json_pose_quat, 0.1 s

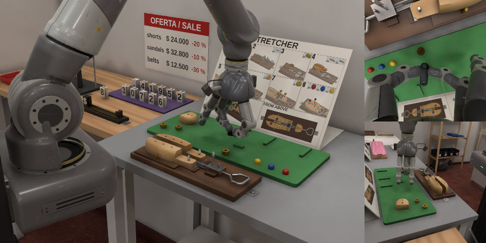R 567 52 66, 0 0 -100, 9 100 0, 12, tips 0 -20 158, 30 107 171, 0 15 160, -30 105 171. Camera -159 -745 547, 53 75 -39, 82 -57 1
{"arm": {"position": [0.567, 0.052, 0.066], "rotation": [0.001, -0.044, -0.999, 0.001], "gripper": 0.012, "thumb": [0.000, -0.020, 0.158], "index": [0.030, 0.107, 0.171], "middle": [0.000, 0.015, 0.160], "ring": [-0.030, 0.105, 0.171]}}

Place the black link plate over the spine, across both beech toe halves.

{"arm": {"position": [0.550, 0.051, 0.071], "rotation": [0.009, -0.229, -0.973, -0.002], "gripper": 0.000, "thumb": [0.000, -0.015, 0.155], "index": [0.030, 0.103, 0.173], "middle": [0.000, 0.007, 0.156], "ring": [-0.030, 0.098, 0.175]}}
